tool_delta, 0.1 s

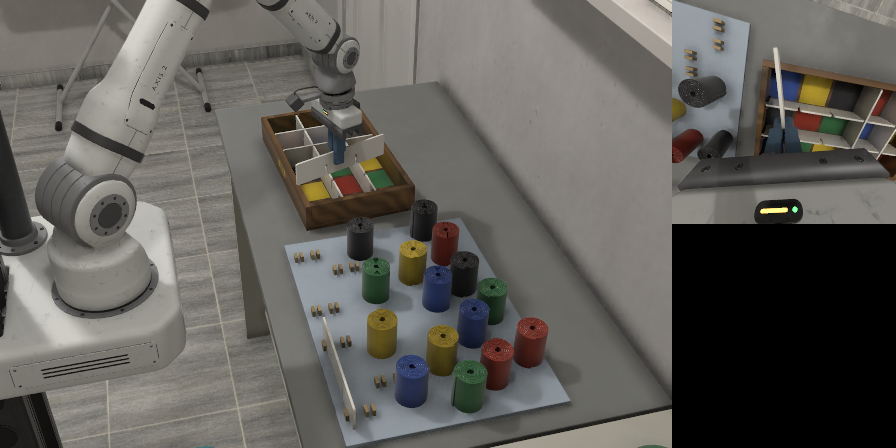R -8 894 1407, 0 100 0, -54 0 84, 3. Base. Camera 1804, -1 60 80, 100 1 0

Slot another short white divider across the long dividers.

R473549500500500517497
